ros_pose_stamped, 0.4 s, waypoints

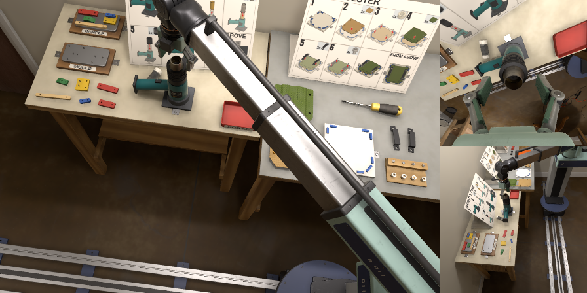R 704 -609 1010, 0 0 -100, -93 36 0, 80. Base. Camera 566 11 1860, -2 -40 -92, -99 -12 7
pose: {position: {x: 0.7037, y: -0.6088, z: 1.0102}, orientation: {x: 0.565, y: -0.825, z: 0.001, w: 0.002}}
gripper: {position: 0.0798}
base: {forward: 0.0000, left: 0.0000, turn_left: 0.000}

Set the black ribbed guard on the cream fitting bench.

pose: {position: {x: 0.7036, y: -0.6088, z: 0.9552}, orientation: {x: 0.408, y: -0.913, z: 0.000, w: 0.002}}
base: {forward: -0.0001, left: 0.0000, turn_left: 0.000}
